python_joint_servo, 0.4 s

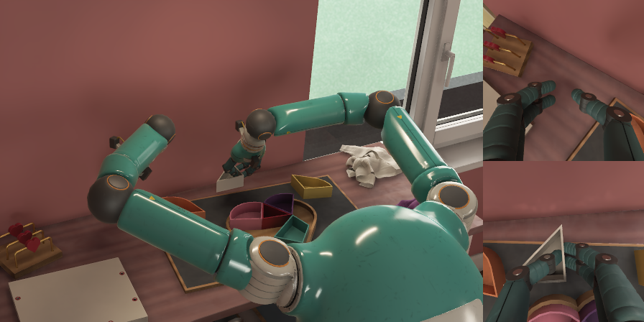R joints 141 43 -88 92 -103 82 -6, 632 2 97, 50 -6 -86, -5 -100 4, 0, tips 0 -8 144, 12 6 146, -12 6 146. L joints 142 82 -97 101 -103 87 -13, 636 342 123, 38 35 -86, 50 -86 -13, 22, tips 0 20 145, 12 -19 147, -12 -19 147. Torso joints 227. Base. Camera -900 895 1211, 74 -43 -52, -48 -87 5
right.servo_j([2.456, 0.744, -1.539, 1.602, -1.806, 1.433, -0.103])
right.gripper.move(0.000)
right.move_thumb(0.000, -0.008, 0.144)
right.move_index(0.012, 0.006, 0.146)
right.move_middle(-0.012, 0.006, 0.146)
left.servo_j([2.485, 1.423, -1.690, 1.757, -1.795, 1.515, -0.228])
left.gripper.move(0.022)
left.move_thumb(0.000, 0.020, 0.145)
left.move_index(0.012, -0.019, 0.147)
left.move_middle(-0.012, -0.019, 0.147)
torso.move(0.227)
base.move(0.000, 0.000, 0.000)

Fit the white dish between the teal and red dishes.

right.servo_j([2.514, 0.632, -1.570, 1.480, -1.736, 1.584, 0.162])
right.move_thumb(0.000, 0.015, 0.130)
right.move_index(0.012, -0.013, 0.136)
right.move_middle(-0.012, -0.013, 0.136)
left.servo_j([2.486, 1.424, -1.690, 1.758, -1.794, 1.516, -0.228])
left.move_middle(-0.012, -0.019, 0.146)
